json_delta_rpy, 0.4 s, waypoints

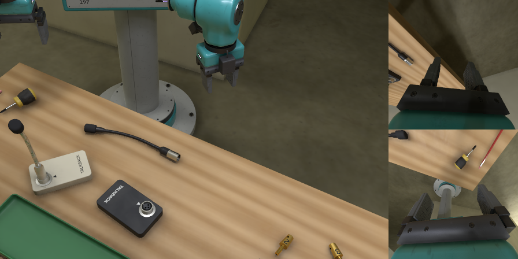R 626 -233 994, 0 0 -100, 0 -100 0, 94. L 712 214 917, 6 6 -100, -28 96 4, 50. Camera 1402 61 1557, -64 9 -76, 9 99 4

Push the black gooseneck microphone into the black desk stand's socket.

{"right": {"position": {"x": 0.0, "y": -0.1, "z": 0.0}}, "left": {"position": {"x": 75.5, "y": -104.2, "z": -20.0}, "rotation": {"roll": 3.4, "pitch": -7.4, "yaw": 25.2}}}
